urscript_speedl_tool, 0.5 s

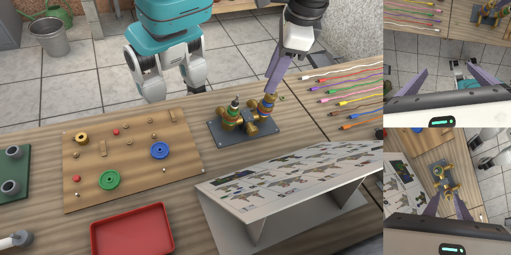R 221 393 414, 0 100 0, 22 0 98, 44. L 321 251 745, 0 100 0, -82 0 -57, 128. Base. Camera 1429, 5 83 56, 100 -6 0

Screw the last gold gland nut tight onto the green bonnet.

speedl(in_tool([0.178, -0.076, -0.039, 0.01, 0.01, -0.07]), a=5) # right
rq_move(168) # right
speedl(in_tool([0.000, 0.000, 0.000, 0.00, 0.00, 0.00]), a=5) # left
rq_move(0) # left
set_base([0.000, 0.000, 0.000])
